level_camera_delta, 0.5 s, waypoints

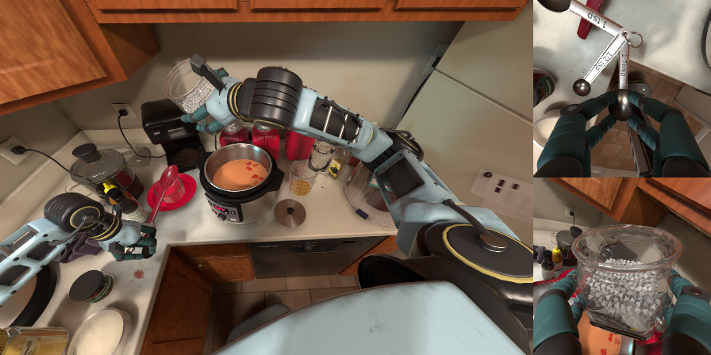R -136 197 395, -67 34 66, 48 -48 74, 104, tips 18 -59 132, 19 61 131, -19 59 132, -19 -56 131. L -355 533 183, 10 99 3, 91 -11 41, 13, tips 19 15 130, 19 -14 131, -19 -16 131, -19 16 131. Base. Head -25 49. Camera 678, 0 76 65, 100 0 0

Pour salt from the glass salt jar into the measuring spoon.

R430566477517477489485t500526504i500447497m500450496r500548496 L449471455499548493487t500484493i500525488m500526487r500474487 B500500500
